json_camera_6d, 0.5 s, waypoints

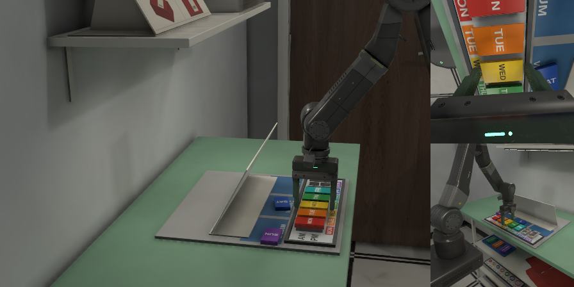R 254 154 1552, 2 96 30, -97 -5 24, 79. Base. Camera 645, -3 -96 -29
{"arm": {"position": [0.254, 0.154, 1.552], "rotation": [-0.248, 0.292, -0.924, -0.969, -0.051, 0.243], "gripper": 0.079}, "base": [0.000, 0.000, 0.000]}

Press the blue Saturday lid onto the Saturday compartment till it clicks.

{"arm": {"position": [0.249, 0.133, 1.550], "rotation": [-0.137, 0.304, -0.943, -0.990, -0.019, 0.138], "gripper": 0.079}, "base": [0.000, 0.000, 0.000]}
